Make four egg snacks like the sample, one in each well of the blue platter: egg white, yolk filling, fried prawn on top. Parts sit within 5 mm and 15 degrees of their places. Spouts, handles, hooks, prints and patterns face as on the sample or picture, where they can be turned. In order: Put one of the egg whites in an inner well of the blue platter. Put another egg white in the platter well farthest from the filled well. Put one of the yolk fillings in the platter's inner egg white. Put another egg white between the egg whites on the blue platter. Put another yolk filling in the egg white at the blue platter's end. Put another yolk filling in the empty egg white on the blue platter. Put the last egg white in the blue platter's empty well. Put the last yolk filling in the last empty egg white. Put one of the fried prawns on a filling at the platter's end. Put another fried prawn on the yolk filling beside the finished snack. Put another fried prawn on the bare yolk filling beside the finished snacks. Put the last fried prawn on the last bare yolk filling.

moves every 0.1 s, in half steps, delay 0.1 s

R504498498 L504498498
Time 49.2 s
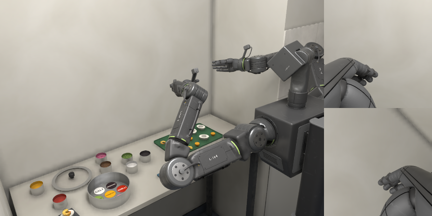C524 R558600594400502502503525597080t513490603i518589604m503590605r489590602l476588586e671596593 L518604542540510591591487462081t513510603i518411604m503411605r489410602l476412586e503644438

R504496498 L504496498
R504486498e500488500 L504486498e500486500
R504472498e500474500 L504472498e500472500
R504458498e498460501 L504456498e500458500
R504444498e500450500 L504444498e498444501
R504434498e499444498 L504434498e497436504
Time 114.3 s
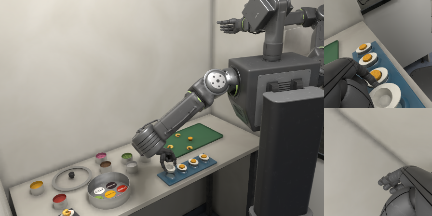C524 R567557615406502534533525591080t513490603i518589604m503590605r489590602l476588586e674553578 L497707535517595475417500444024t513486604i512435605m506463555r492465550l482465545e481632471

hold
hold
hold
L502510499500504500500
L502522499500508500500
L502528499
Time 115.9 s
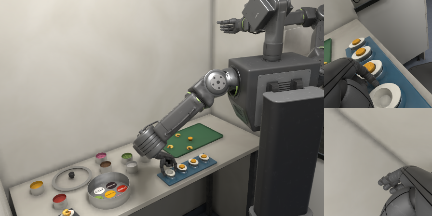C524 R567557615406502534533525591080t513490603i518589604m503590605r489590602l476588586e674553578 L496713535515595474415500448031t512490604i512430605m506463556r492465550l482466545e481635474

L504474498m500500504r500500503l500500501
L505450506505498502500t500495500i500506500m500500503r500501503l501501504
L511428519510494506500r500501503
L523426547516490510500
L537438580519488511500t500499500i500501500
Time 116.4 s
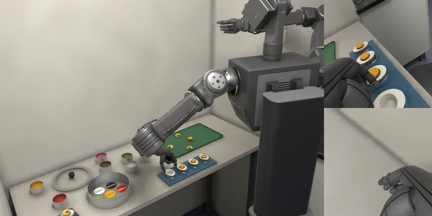C524 R567557615406502534533525591080t513490603i518589604m503590605r489590602l476588586e674553578 L497707536515596476415500447028t512489605i512434605m506464562r492466555l482467550e480632472

L549460610522486514500t501495500i501505500m500500499r500500499l500500499
L554478629523486515500t500499500i500501500m500500501r500500499l500500499
L556490637523486515500t500497500i500503500m499500500
L557494639523486515500t499500500i500499500m500500501r500500501
L560496640524484517500t500499500l500500501
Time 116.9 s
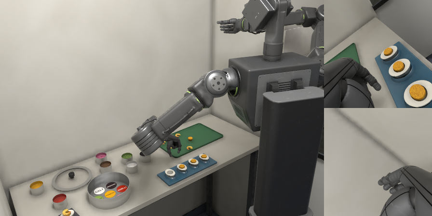C524 R567557615406502534533525591080t513490603i518589604m503590605r489590602l476588586e674553578 L505699557507599490420499440022t513485605i512437605m505464562r492466555l482467549e479635479

L561496639524484517500t500501500
L561496639523484520500
L560496640523486520500
L560498640523486520500
L560498642523486520500
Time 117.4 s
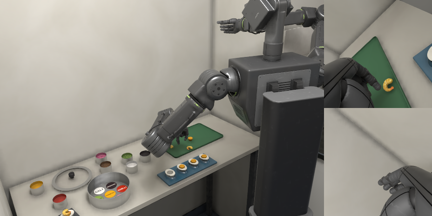C524 R567557615406502534533525591080t513490603i518589604m503590605r489590602l476588586e674553578 L515699585495600505427499432023t512485605i513437605m506464562r492466556l482467550e487649496

L560502636520486519500t500499500
L554508625519486520500
L546522602516488519500
L537538575514490515500
L525546548511494513500
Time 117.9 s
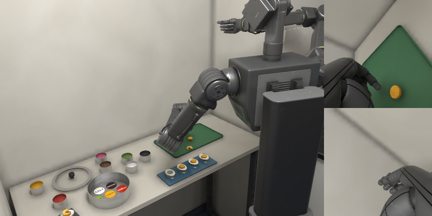C524 R567557615406502534533525591080t513490603i518589604m503590605r489590602l476588586e674553578 L526700612481597516434500425022t512485605i513437605m506464562r492466556l482467550e501657516

L516546523509496509500
L508536507
L503522501504498505500
hold
hold
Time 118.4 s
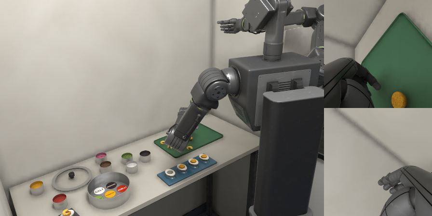C524 R567557615406502534533525591080t513490603i518589604m503590605r489590602l476588586e674553578 L529708618475595521437500423022t512485605i513437605m506464562r492466556l482467550e507660520

hold
hold
L500512496
L500526496
L502534495
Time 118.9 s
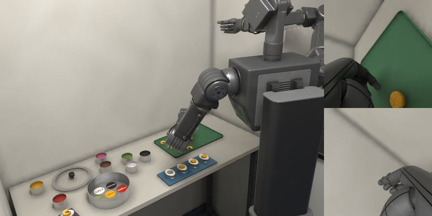C524 R567557615406502534533525591080t513490603i518589604m503590605r489590602l476588586e674553578 L528709618474594521437500422022t512485605i513437605m506464562r492466556l482467550e508660520

L501532497t500497500i500502500
L501522497t500495500i500504500
L501516497t500495500i500504500
Lt500495500i500504500
Lt500496500i500504500
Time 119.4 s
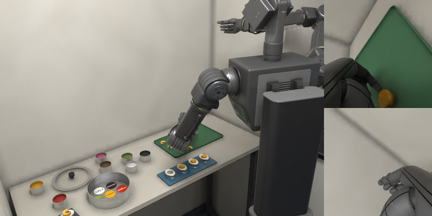C524 R567557615406502534533525591080t513490603i518589604m503590605r489590602l476588586e674553578 L528715618474594521437500422016t513480605i513440605m506464562r492466556l482467550e509661520

Lt500495500i500504500
Lt500499500i500501500
Lt501496499i501504499m500500498r500500498l500500498
Lm500500497l501500498
L501490497t501494499i501505499r500500497
L501474497500498500500m500500497l501500498e504502498
